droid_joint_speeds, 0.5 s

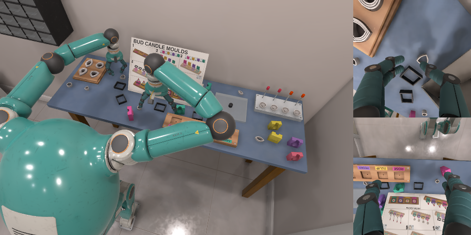R joints 130 103 -68 133 124 -100 -27, 332 -280 211, 0 0 -100, 0 100 0, 126, tips 0 -75 146, 12 74 147, -12 74 147. L joints 118 28 -73 48 -92 98 -15, 635 50 57, -4 9 -100, 51 -86 -10, 32, tips 0 25 145, 12 -24 147, -12 -25 146. Torso joints 367. Base. Camera -185 -443 929, 55 8 -83, 19 -98 3

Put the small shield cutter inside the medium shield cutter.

[0.00, 0.00, 0.00, 0.00, 0.00, 0.00, 0.00, 0.00, 0.000, 0.000, 0.000, 0.000, 0.000, 0.000, 0.000, 0.000, 0.000, -0.04, -0.02, 0.05, 0.02, -0.01, -0.18, 0.05, 0.76, 0.000, 0.000, 0.000, 0.000, -0.002, 0.000, 0.000, 0.002, 0.002, 0.000, 0.000, 0.000, 0.000]
